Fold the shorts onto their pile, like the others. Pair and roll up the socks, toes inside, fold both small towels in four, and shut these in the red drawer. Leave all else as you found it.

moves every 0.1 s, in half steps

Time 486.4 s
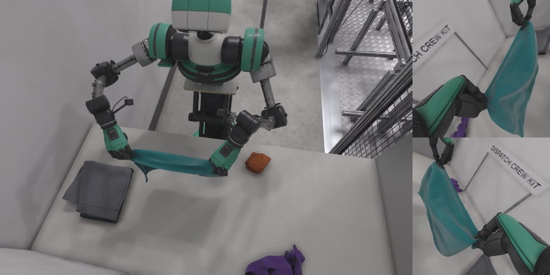C560 R410700348506599487539486409000t514539624i521550626m504549625r487547622l472549609e368688447 L496698331489599490571515569000t515459624i522448626m503451627r487453622l472451610e560714393

R499504496498524500500 L501504496498482500500
R499502496498524500500 L501504496498482500500
R499504496498524500500 L499504496498482500500
R500504498498524500500 L499504496498482500500
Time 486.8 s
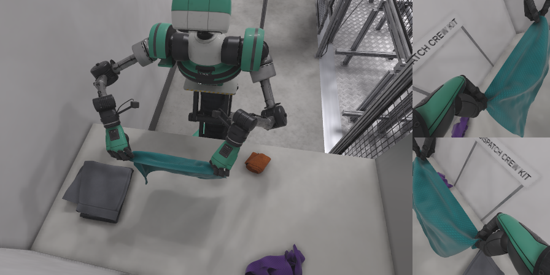C560 R409701347503599485523485404000t514539624i521550626m504549625r487547622l472549609e367688448 L496699330490599487561516577000t516457624i522448626m503451627r487453622l472451610e560716394

R500504498498522500500 L501504496498482500500
R497504496498524500500 L501504496498482500500
R499504496498524500500 L501502496500482500500
R499504496500524500500 L501502496500482500500
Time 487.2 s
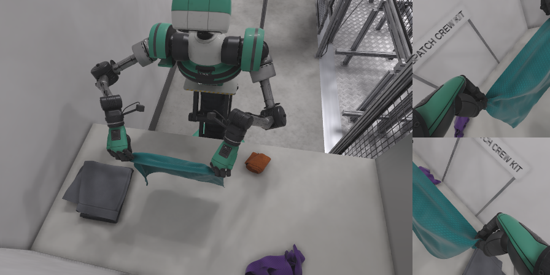C560 R409702346501599483506483402000t514539624i521550626m504550625r487547622l472549609e367689447 L497700329492599486551517584000t515457624i522449626m503451627r487453622l472451610e559716394

R499504496500522500500 L501504496498484500500
R498504498498520500500 L501504496498484500500
R498502498498518500500e501494496 L501502496498486500500
R498502498500514500500 L500500498500490500500
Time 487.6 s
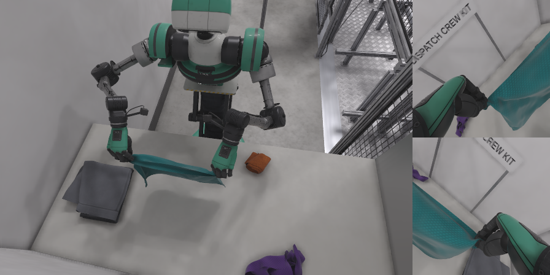C560 R408702345499598482492482402000t514539624i521550626m504550625r487547622l472549609e368689446 L497701328493598484542518589000t516457624i522449626m503451626r487453622l472451610e558717394

R500500498500510500500 L500502498500492500500
hold
hold
hold
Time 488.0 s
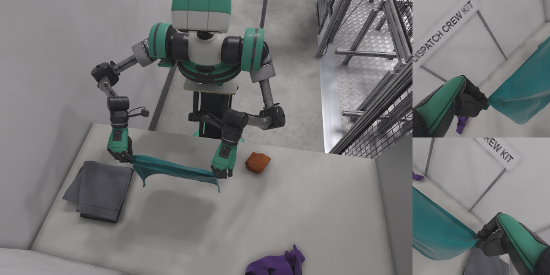C560 R408703345498598483489483402000t514539624i521550626m504550625r487547622l472549609e368688445 L497701327493598484539518590000t516457624i522449626m503451626r487453622l472451610e558717394

hold
hold
L502498502
hold
